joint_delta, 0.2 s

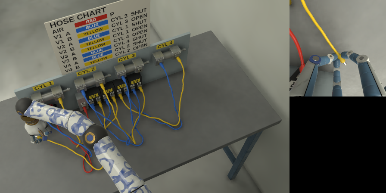R joints -155 -72 -118 45 -57 85 -29, 690 -66 47, 0 0 -100, 74 67 0, 6, tips 0 -9 144, 14 9 145, -7 0 142. Torso joints 508. Base. Camera -108 249 1387, 32 -47 -82, -83 -56 -1

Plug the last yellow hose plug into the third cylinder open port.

R500500500500500500500504t501517489i472483480m520492485 B500500500
